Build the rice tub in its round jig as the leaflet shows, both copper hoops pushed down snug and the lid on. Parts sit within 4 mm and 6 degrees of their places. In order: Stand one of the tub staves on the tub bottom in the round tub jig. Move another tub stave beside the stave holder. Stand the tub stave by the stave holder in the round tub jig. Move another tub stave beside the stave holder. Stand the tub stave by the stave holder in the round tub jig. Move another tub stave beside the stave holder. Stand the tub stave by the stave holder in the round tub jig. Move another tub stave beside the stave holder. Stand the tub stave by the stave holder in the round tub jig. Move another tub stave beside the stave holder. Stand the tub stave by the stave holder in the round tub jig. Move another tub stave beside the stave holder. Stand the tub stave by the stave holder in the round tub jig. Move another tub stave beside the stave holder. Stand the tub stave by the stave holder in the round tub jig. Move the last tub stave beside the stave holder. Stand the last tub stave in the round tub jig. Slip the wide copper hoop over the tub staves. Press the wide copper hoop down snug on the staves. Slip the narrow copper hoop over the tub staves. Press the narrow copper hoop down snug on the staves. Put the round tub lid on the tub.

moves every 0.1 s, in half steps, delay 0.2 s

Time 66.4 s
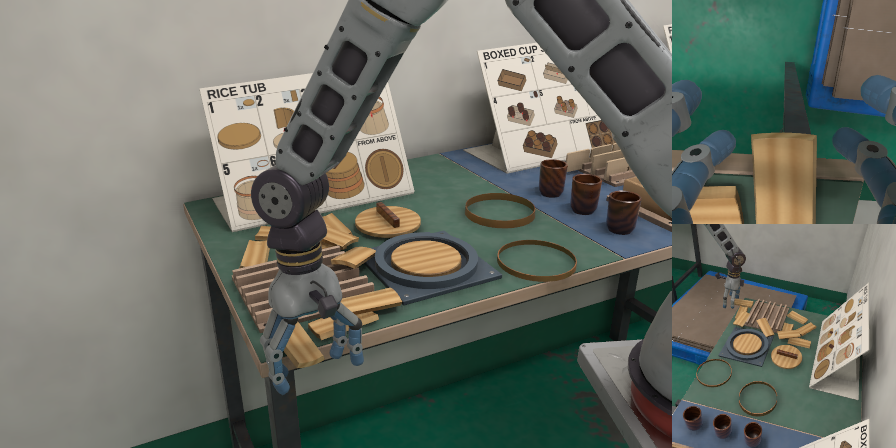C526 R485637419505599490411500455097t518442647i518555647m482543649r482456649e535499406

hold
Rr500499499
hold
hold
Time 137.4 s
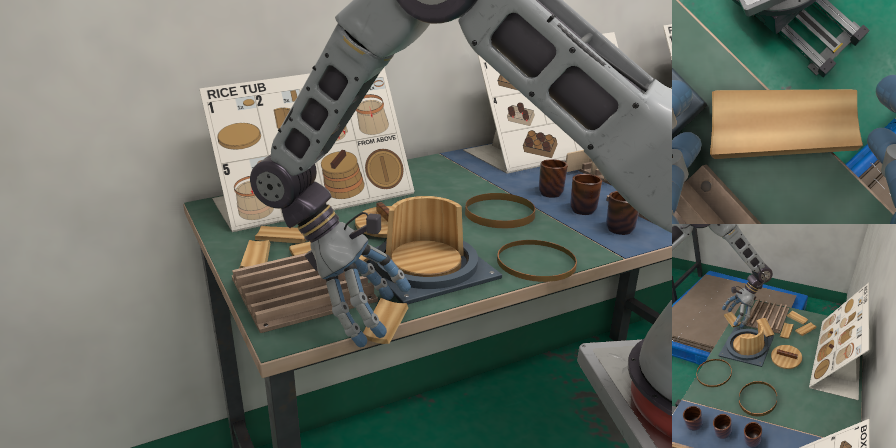C526 R511634446554581477462499407109t518438647i518563647m482563648r482436647e530513427

R500478496503498501500t500499500i500501500m500501500r500499500
R500468487509496500500r500499499
R498466476520492498500t500498499
R498474462538486495500m500501499
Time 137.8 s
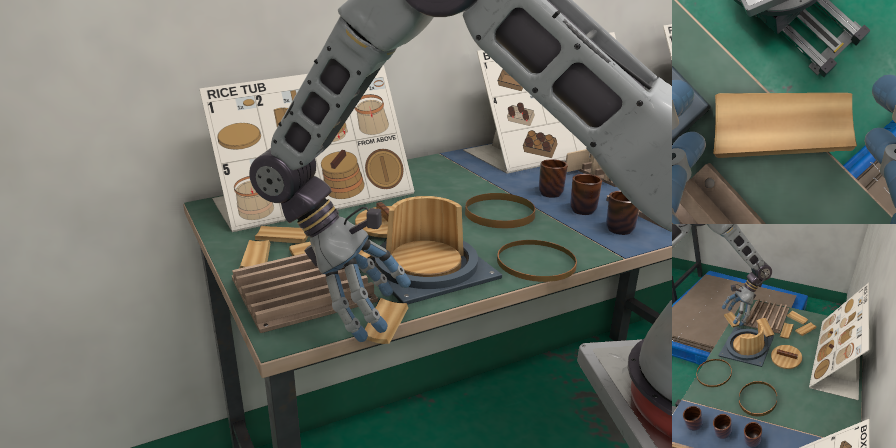C526 R511630445554581479463501407107t518438647i518561647m482562648r482438648e531511426

R499486455555480493500
R499500455568476491500
R498508458575472491500
R499518460577472490500
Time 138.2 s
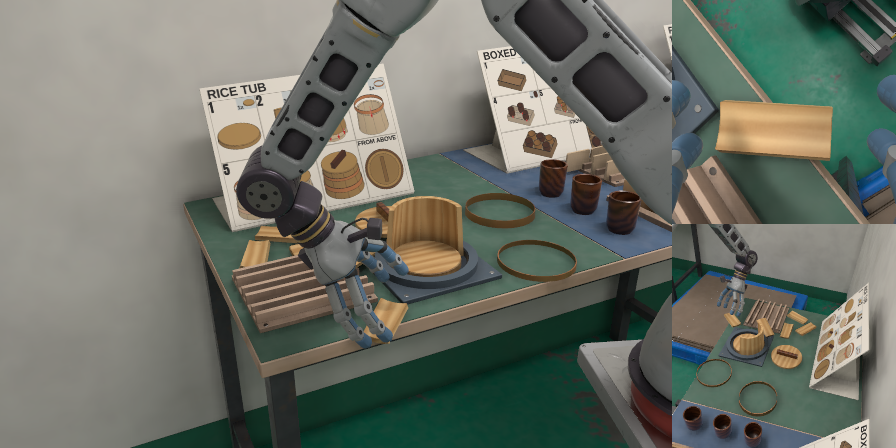C526 R510626438558581512474532409110t518437647i518563647m482563647r482437646e531504412

R500522462578472492500
R500528466578472492500
R500530470576472493500
R500536475573474492500
